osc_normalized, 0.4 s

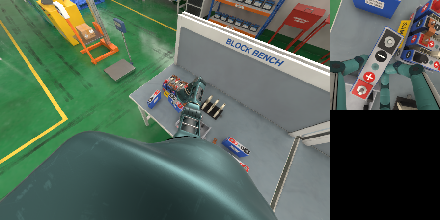R 557 221 150, 14 35 -92, 95 -32 2, 25, tips 0 -45 152, 7 4 143, -7 4 143. Base. Camera 87 37 869, 41 27 -87, 55 -84 0

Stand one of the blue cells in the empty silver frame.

[-0.013, -0.095, 0.106, 0.014, 0.167, -0.422, 0.86, 0.000, 0.000, 0.000, 0.000, 0.000, 0.000, 0.000, 0.000, 0.000, 0.000, 0.000, 0.000]
